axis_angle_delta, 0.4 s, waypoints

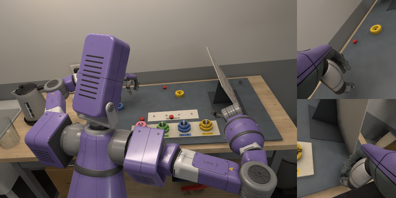R 421 -470 64, 1 0 -100, 91 -42 1, 8, tips 16 33 124, 24 56 125, 6 57 125, -10 41 61. L 600 103 123, 0 0 -100, -95 30 0, 32, tips 15 -23 124, 24 -70 125, 7 -70 125, -10 -40 66. Base. Camera -382 -394 855, 74 31 -59, 30 -95 -12

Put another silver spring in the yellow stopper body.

right position: 2.6 10.3 3.3; rotation: 0.06 0.15 0.99 2.1; gripper: 0.0; thumb: 0.0 0.3 -0.1; index: 0.0 -0.2 0.0; middle: 0.0 -0.1 -0.1; ring: 0.0 0.0 0.0
left position: 0.0 0.0 0.0; gripper: 3.2; thumb: 0.0 0.1 0.0; index: 0.0 0.0 0.0; middle: 0.0 0.0 0.0; ring: 0.0 0.0 0.0
base: 0.0 0.0 0.0
